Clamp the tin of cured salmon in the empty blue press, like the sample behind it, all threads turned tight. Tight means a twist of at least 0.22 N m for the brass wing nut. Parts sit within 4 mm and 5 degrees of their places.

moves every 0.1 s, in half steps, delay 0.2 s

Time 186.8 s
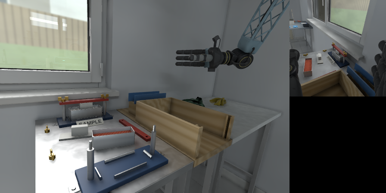C512 R553486428401507492492497600152t500408676i530590678m500590678r470590678e633383374

hold
Ri500503499r500503499
Ri500513494r500513494
Ri500520490r500520490
Ri500528483r500528483
Ri500521485r500521485
Ri500511491r500511491
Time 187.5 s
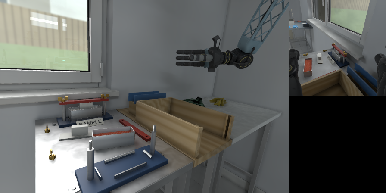C512 R553486428401507492492497600152t500408676i530606671m500590678r470606671e633383374

Ri500505496r500505496
hold
Ri500507494r500507494
R500498500501500494500t500504500m500497500
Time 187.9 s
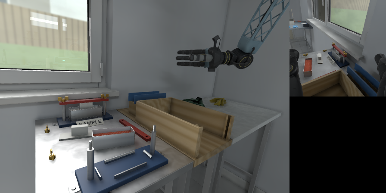C512 R553486428401507492492497600152t500407676i530618663m500590678r470618663e633383374

R499494498503502483500t500507500m500493500
R495490496507504468500t500510500m500490500e477442447
R491488491510504456500t500510499m500490499e463422423
R484492487514504444500t500510499m500490499e441412407
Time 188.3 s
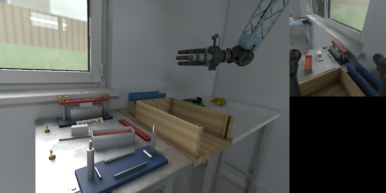C512 R553486428401514493492497600149t500413676i530624657m500585679r470624657e631381371

R474496481515504438500t500508500m500490500
R464500474516504437500t500507500m500490500
R457506467518502438500t500506500m500489500
R451514462520502442500t500507500m500495500
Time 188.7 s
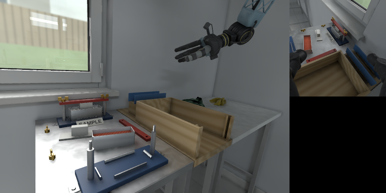C512 R549486425413550498493491599124t500424676i530625657m500572678r470625657e621365355

R443522457520500449500t500507500m500495500
R439526452521498453500t500508499m500496500
R435530450520496459500t500502500m500497500e454482449
R430536447522494465500t500507501i500498502m500483500r500498502e460490465
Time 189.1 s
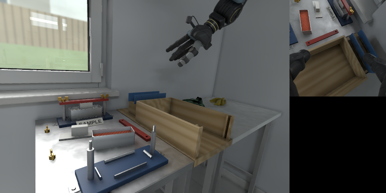C512 R541489418435575506489483598111t500430676i530625657m500564678r470625657e607354337

R428544443521494471500t500498500i500500499m500499500r500500499e461496479
R428546443520492476500t500502500m500502500e452502488
R428548443518492480500t500502499i500502498r500502498e447506494
R428550443517490486500i500503497r500503497e440510498
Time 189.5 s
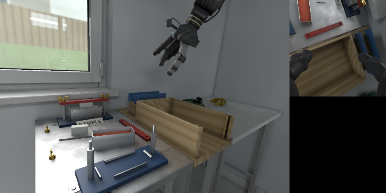C512 R526498407457588517480472594097t500435677i530622659m500555678r470622659e598352329

R424556438515490490500i500503497r500503497e433516503
R422564435513488494500t500501500i500505496r500505496e430522513
R422566435510488497500
R423570437507488503500
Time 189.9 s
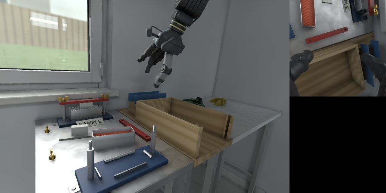C512 R511508396464590524470464589099t500437676i530620661m500560678r470620661e587354329

R425572440503490505500
R428578443499490508500
R432582445491492511500i500502498r500502498
R439584452485494513500
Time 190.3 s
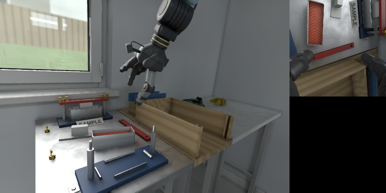C512 R496523383461589525464460584099t500438676i530624658m500560678r470624658e574360335

R448584461479496512500e493586615
R459580470475498510500e497586603
R476566483477500506500
R491546494483502504500
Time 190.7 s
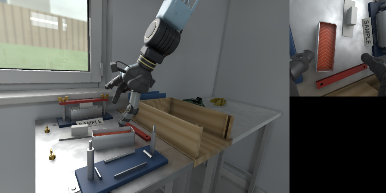C512 R483540373454588514463466587099t500438676i530623659m500560678r470623659e568375355

R499522498
R501506502496500501500
hold
R501498502
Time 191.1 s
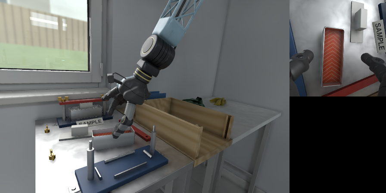C512 R481548372452587507465474590099t500438676i530623659m500560678r470623659e568386367

Rt500499500m500501500
R500492500t500496500m500505500
R500480500t500495500
R503472500t500496500
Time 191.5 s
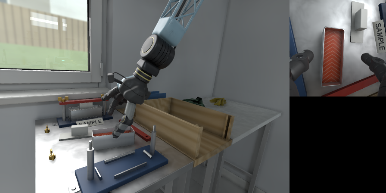C512 R481548372452588506464475590099t500437676i530623659m500560678r470623659e569386367

R503472500
R502482499
hold
hold
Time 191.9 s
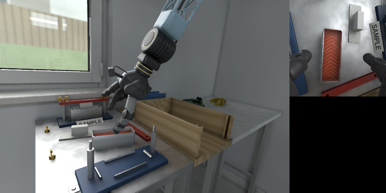C512 R481543372452588506464475590108t500433676i530623659m500564678r470623659e571382365

R500500500
hold
R500504500t500506500i500502498m500497500r500502498
R501520502t500509500m500494500
R501538502500502500500t500512500m500491500
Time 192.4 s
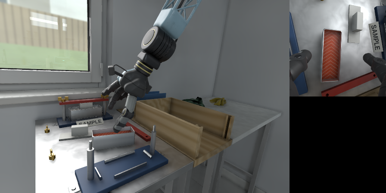C512 R481542372452588506464475590108t500433676i530623659m500564678r470623659e571382364

R500554503t500509500m500489500
R500560500t500506500m500489500
R501560502t500504500m500488500
R501552502t500505500m500488500
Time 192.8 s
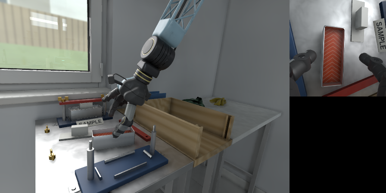C512 R481551372452588506465475590087t500444676i530622659m500554678r470622659e569387368

R500540500t500507500m500488500
R500528497t500509500m500488500
Rt500511500m500495500
Rt500512500m500495500
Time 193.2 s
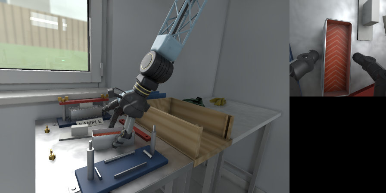C512 R481561372452588506465475590067t500450676i530622659m500540678r470622659e566396374

Rt500501499m500496499
Rt500506498i500500499m500483496r500500499
Rt500517495i500497502m500467489r500497503
Rt500527493i500494505m500458483r500494505
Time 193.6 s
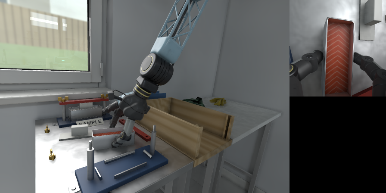C512 R481562372452588506465475590056t500457676i530622659m500536678r470622659e565398375

Rt500527493i500494505m500461484r500493505
R500488500t500531491i500495503m500459483r500492506
R500472500i500496503r500493505
R500452493503490500500i500496502r500492505
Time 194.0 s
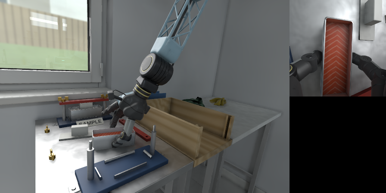C512 R481562372452588506465475590051t500458675i530613667m500532677r470614666e565398375

R502440482500478500500i500494504r500495503
R509450457500468500500i500496502r500496503
R520468434498464501500i500495503r500495503
R532488414498472501500t500530491r500497502
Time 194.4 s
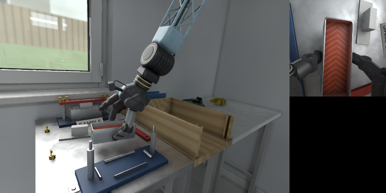C512 R481552370452588502457474586051t500458675i530607671m500532677r470606671e568391372

R542496411t500530492i500495502r500501499
R548500412499496498500r500501499
R548500419i500497501
R540500439i500495502r500497501
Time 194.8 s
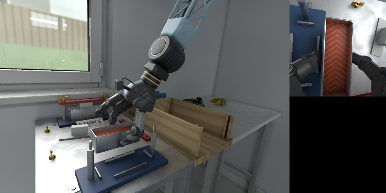C512 R488550353452587494444474579051t500458675i530601674m500532677r470604672e573388371

R531500458i500495502m500460484r500496502
R518498477
R507498490t500529492r500496502
hold
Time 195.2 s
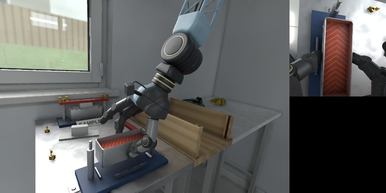C512 R495551341452588494444475579051t500458675i530596676m500532677r470601674e573386369

hold
R501510502499500498500r500497501
R501522502498500497500
R501528502
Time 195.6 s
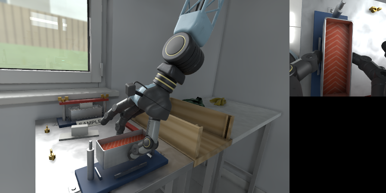C512 R496551341452588494444475579051t500458675i530595676m500532677r470598675e573386369

R500526500
R500522500
R500518500
R500510500
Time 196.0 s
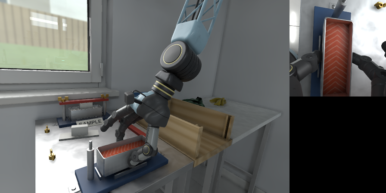C512 R496556341454588493443477579051t500458675i530595676m500532677r470595676e570390372

hold
hold
hold
R500500500
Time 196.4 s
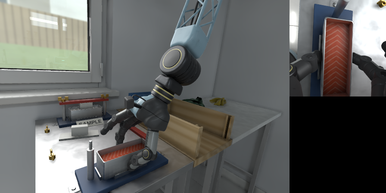C512 R496558341454588493443477579051t500458675i530595676m500532677r470595676e569393373

Rt500515497m500479494
Rt500499500m500499500
R500498500m500500501
Rm500500499
Rt500499500m500500499
hold
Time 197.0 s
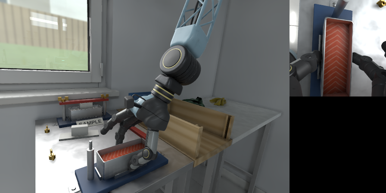C512 R496558341454588493443477579055t500456675i530595676m500534678r470595676e569393373

R500490500t500495500i500502499m500504500r500502499
R500472500t500491500i500514492m500513500r500515492
R497452502502498499500t500488500i500520489m500516501r500517491
R492438506504494499500t500488500i500518489m500515500r500516490
R479440515512486499500t500489500i500513491m500512500r500514489
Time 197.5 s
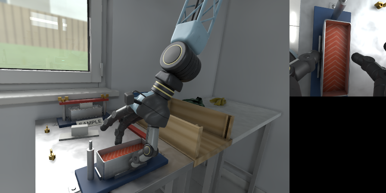C512 R496555341454588493443477579069t500450676i530602672m500542677r470604672e570391372

R462454529522476497500t500493500i500511492m500507500r500512490e473444428
R447466540530468494500t500497500i500508494r500509493
R444478542531466492500t500501500i500505496r500505496
R446484541530466494500
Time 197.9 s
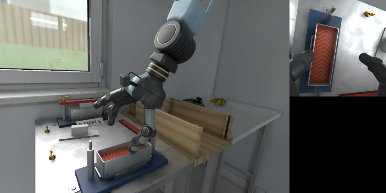C512 R491544345456590497434470568093t500439676i530622660m500556678r470621660e570379360

R449490542529466492500i500501499r500501499
R447492543530466491500
R446494541529468489500
R446496541529468489500
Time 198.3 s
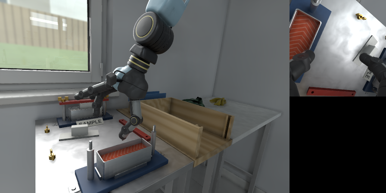C512 R480541354460592505418462543093t500440676i530624657m500556678r470624657e558374345

R444502545530464486500
R440504547531462485500
R434508549533460484500
R427514557533456481500
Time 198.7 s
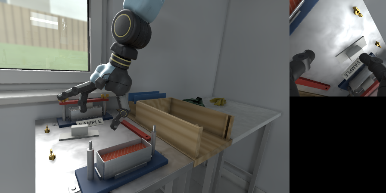C512 R469541363466593513408464514093t500440676i530624657m500556678r470624657e544375332

R419524562534454478500
R419536565534456478500e417570466
R431542554526464481500e428572478
R457544536516478488500e447560491
